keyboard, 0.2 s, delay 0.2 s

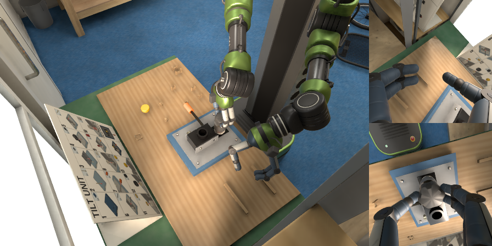R 103 766 531, 3 100 -9, 39 -10 -91, 38, tips 0 -28 144, 12 27 146, -12 28 146. L 146 683 283, -37 76 -54, -93 -24 29, 40, tips 0 29 130, 12 -28 130, -12 -28 131. Base. Camera 886, -3 83 56, 100 4 0

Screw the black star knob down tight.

R> e23 x15 L> x1
